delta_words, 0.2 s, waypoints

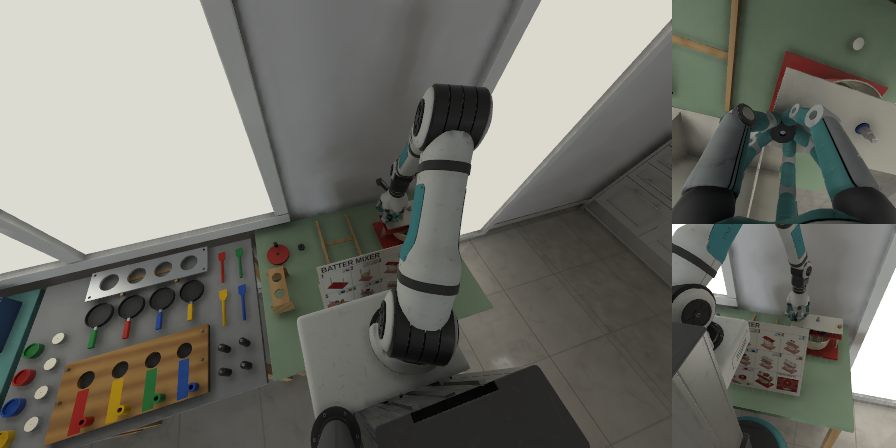R 221 820 590, 0 100 -1, 93 0 -36, 23, tips 0 -19 146, 14 -11 145, 11 15 146, -5 19 146, -21 -6 146. Base. Camera 1794, 0 83 56, 100 0 0

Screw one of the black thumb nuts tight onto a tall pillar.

R left 1 near 2 ccw 24 close 14t501517490i488524488m478489486r497469486l528493485 B500500500
